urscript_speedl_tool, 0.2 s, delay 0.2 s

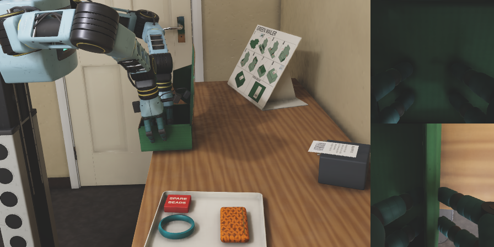R -104 483 1217, 13 99 8, 2 8 -100, 8, tips 18 -13 129, 19 11 128, -19 11 128, -19 -14 129. L -91 514 1375, 0 100 -2, 2 -2 -100, 39, tips 19 27 131, 19 -28 131, -19 -28 131, -19 27 131. Base. Camera 534, -2 34 94, 100 5 0

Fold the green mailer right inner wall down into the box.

speedl(in_tool([-0.005, 0.006, 0.042, 0.00, 0.00, 0.00]), a=5) # right
rq_move(254) # right
set_thumb([0.000, 0.000, 0.000]) # right
set_index([0.000, 0.000, 0.000]) # right
set_middle([0.000, 0.000, 0.000]) # right
set_ring([0.000, 0.000, 0.000]) # right
speedl(in_tool([0.000, 0.002, 0.000, 0.00, 0.00, 0.00]), a=5) # left
rq_move(159) # left
set_thumb([0.000, 0.005, 0.000]) # left
set_index([0.000, -0.008, 0.002]) # left
set_middle([0.000, 0.000, 0.000]) # left
set_ring([0.000, 0.000, 0.000]) # left
set_base([0.000, 0.000, 0.00])
